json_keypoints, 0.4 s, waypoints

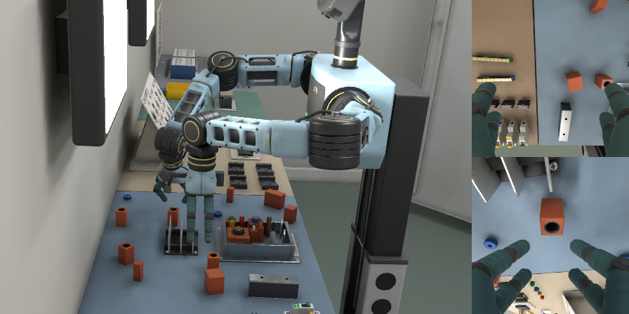R 473 -127 974, -7 -43 -90, 99 -15 0, 42, tips 19 -29 131, 19 29 131, -19 29 131, -19 -30 131. L 409 295 1101, 0 0 -100, 0 -100 0, 112, tips 19 66 131, 19 -66 131, -19 -66 131, -19 66 131. Base. Camera 436 1490 1722, -8 -93 -36, -100 6 6
{"right": {"points": [481.5, -74.5, 1081.3, 442.4, -122.0, 973.7, 503.6, -131.3, 973.4], "thumb": [18.8, -29.4, 131.0], "index": [18.6, 28.8, 131.1], "middle": [-18.6, 28.8, 130.9], "ring": [-18.6, -29.9, 131.3]}, "left": {"points": [409.6, 295.4, 1221.2, 409.3, 229.6, 1101.2, 409.4, 361.3, 1101.2], "thumb": [18.6, 66.1, 131.0], "index": [18.6, -66.1, 131.0], "middle": [-18.6, -66.1, 131.0], "ring": [-18.6, 66.1, 131.0]}, "base": [0.0, 0.0, 0.000]}

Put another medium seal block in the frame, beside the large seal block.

{"right": {"points": [480.6, -73.0, 1047.3, 441.6, -120.4, 939.6, 503.2, -129.8, 939.5], "thumb": [18.8, -28.7, 131.2], "index": [18.6, 29.1, 131.2], "middle": [-18.6, 29.4, 131.0], "ring": [-18.6, -29.5, 131.2]}, "left": {"points": [409.8, 295.5, 1221.0, 409.4, 229.6, 1101.0, 409.5, 361.3, 1101.0]}}
